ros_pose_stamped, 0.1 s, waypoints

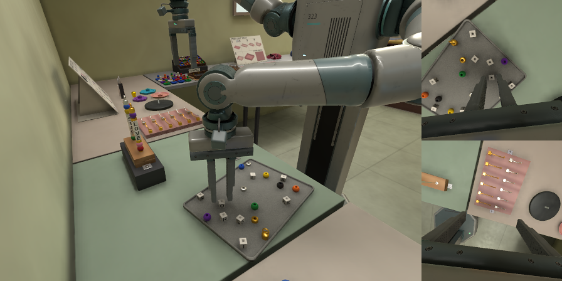R 459 -422 254, 0 0 -100, 0 -100 0, 128. L 717 108 40, 0 0 -100, 84 -55 0, 26. Base. Camera 970 408 400, -53 -70 -47, -78 62 -4
right_pose: {position: {x: 0.4587, y: -0.4219, z: 0.2544}, orientation: {x: -1.000, y: 0.001, z: 0.000, w: 0.001}}
right_gripper: {position: 0.1280}
left_pose: {position: {x: 0.7168, y: 0.1084, z: 0.0402}, orientation: {x: 0.880, y: 0.475, z: 0.000, w: 0.000}}
left_gripper: {position: 0.0261}
base: {forward: 0.0000, left: 0.0000, turn_left: 0.000}

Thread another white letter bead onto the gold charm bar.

right_pose: {position: {x: 0.4589, y: -0.4223, z: 0.2541}, orientation: {x: -1.000, y: 0.001, z: 0.000, w: 0.000}}
left_pose: {position: {x: 0.7171, y: 0.1081, z: 0.0204}, orientation: {x: 0.882, y: 0.472, z: 0.000, w: 0.001}}
base: {forward: -0.0003, left: 0.0001, turn_left: 0.000}
